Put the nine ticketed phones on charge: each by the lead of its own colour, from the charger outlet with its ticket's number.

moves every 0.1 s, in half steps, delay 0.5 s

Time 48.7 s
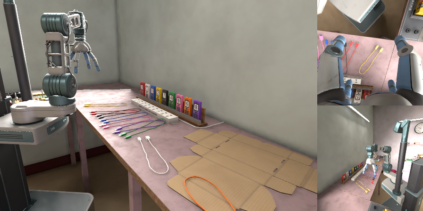C517 R384536564500600500507500600160t500407658i593500658m500593658r407500658e385480493

hold
R500494500
R500482500e500482500
R500464500e500464500
R501450498e500454500
R500444500e498454499
R500448500e500456500
R498452499e501456502
R500462500e503454503
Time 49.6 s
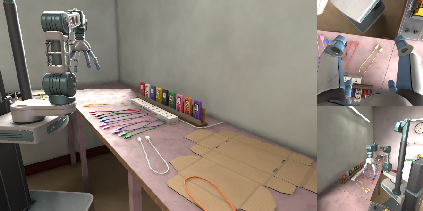C517 R384533564500600500507500600160t500407658i593500658m500593658r407500658e385478493

R500478500e504464501
hold
hold
hold
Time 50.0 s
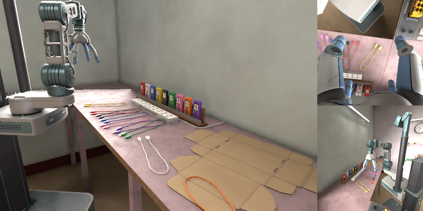C517 R383522564500600500507500600160t500407658i593500658m500593658r407500658e385469493

hold
hold
B500500497
B501500490
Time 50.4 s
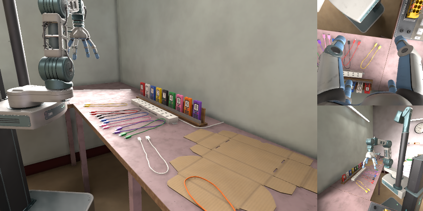C517 R384518564500600500507500600160t500407658i593500658m500593658r407500658e385462493

B503500478
R502500499 B505500466
B506500456
B506500448
R501500498 B507500440
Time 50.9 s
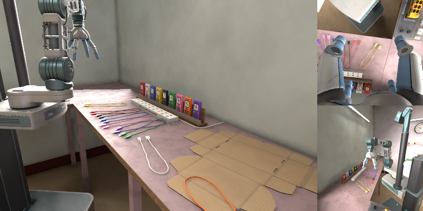C517 R384518564500600500507500600160t500407658i593500658m500593658r407500658e385462493

B509499433
B510499428
B510499425
B510499424
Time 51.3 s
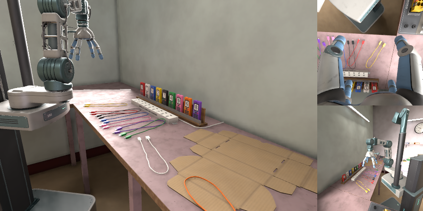C517 R393518558500600500517500599160t500407658i593500658m500593658r407500658e388462487

B510499424
R501500498 B509499425
B509499428
B509499433
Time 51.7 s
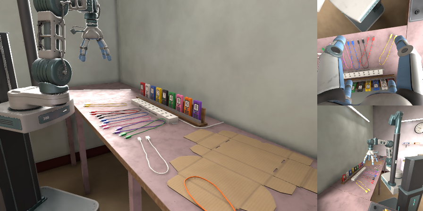C517 R410518543500600500536500593160t500407658i593500658m500593658r407500658e391462474

B508499440
B507499448
B505499457
R499498502 B504500467
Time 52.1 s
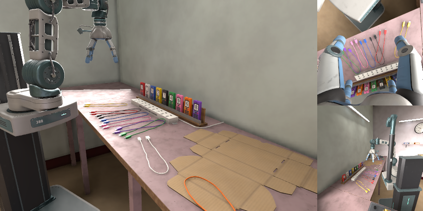C517 R426518521500600500557500582160t500407658i593500658m500593658r407500658e391462459

B503500477
B502500488
R499500502 B504500496
B515500500
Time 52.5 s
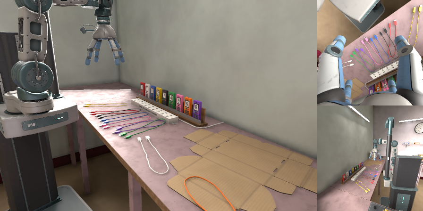C517 R435518501500600500572500570160t500407658i593500658m500593658r407500658e388462447

B530500501
B543500501
B551500501
B554500501
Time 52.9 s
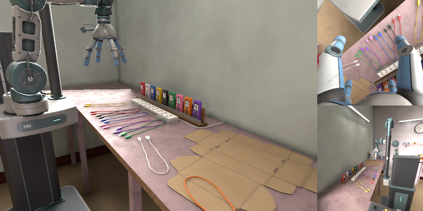C517 R437518493500600500577500564160t500407658i593500658m500593658r407500658e387462442

B551500502
B543500501
B530500501
B515500500
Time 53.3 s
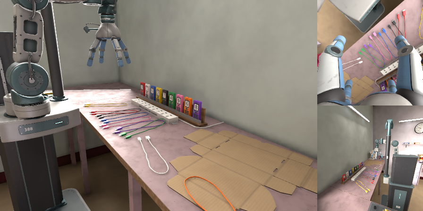C517 R445518484500600500577500564160t500407658i593500658m500593658r407500658e394462433

B504500502
B499500507
B500500514
B501500522
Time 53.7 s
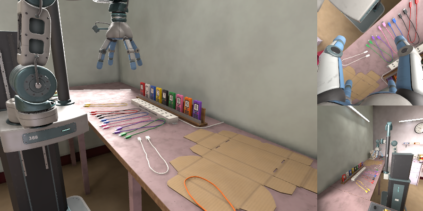C517 R459518466500600500577500564160t500407658i593500658m500593658r407500658e409462416

B502500529
B502500536
R499498502 B502500542
B502500548
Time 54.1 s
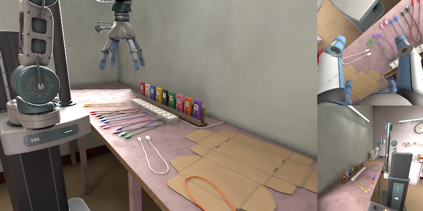C517 R461518465500600500576500565160t500407658i593500658m500593658r407500658e411462414

B503500553
B503500559
R500500500 B504500564
B504500568
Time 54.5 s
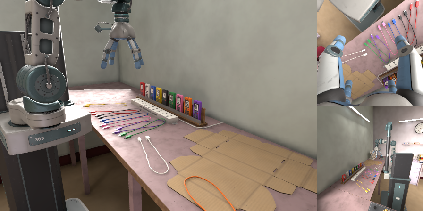C517 R460518472500600500570500571160t500407658i593500658m500593658r407500658e415462417

B504500572
B504500575
B504500578
B504500580
